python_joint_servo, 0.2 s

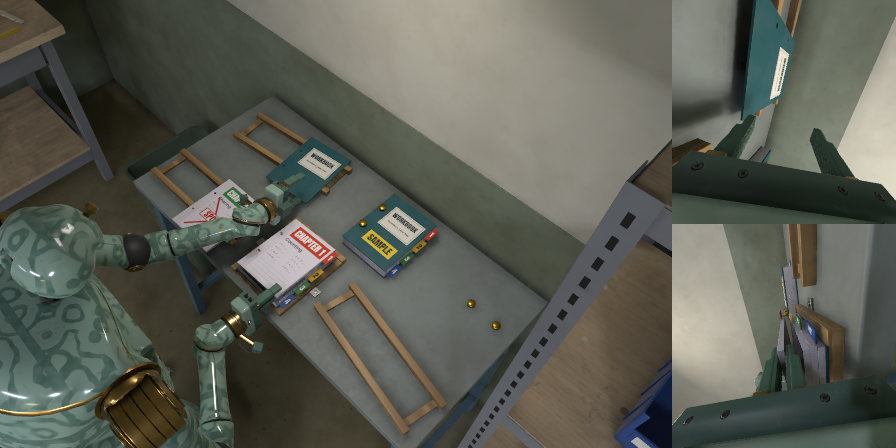R joints 10 13 -55 101 -58 -66 10, 471 -52 62, 100 0 -3, -3 -7 -100, 8. L joints 41 2 -30 65 -28 -45 -17, 721 138 92, 96 11 -26, 26 4 96, 76. Torso joints 351. Base. Camera 62 -676 1353, 42 42 -81, 71 -70 1
right.servo_j([0.178, 0.229, -0.965, 1.767, -1.009, -1.154, 0.169])
right.gripper.move(0.008)
left.servo_j([0.716, 0.031, -0.529, 1.140, -0.482, -0.786, -0.303])
left.gripper.move(0.076)
torso.move(0.351)
base.move(0.000, 0.000, 0.000)

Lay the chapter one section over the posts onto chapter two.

right.servo_j([0.176, 0.230, -0.967, 1.769, -1.018, -1.156, 0.177])
right.gripper.move(0.000)
left.servo_j([0.716, 0.031, -0.529, 1.141, -0.482, -0.787, -0.303])
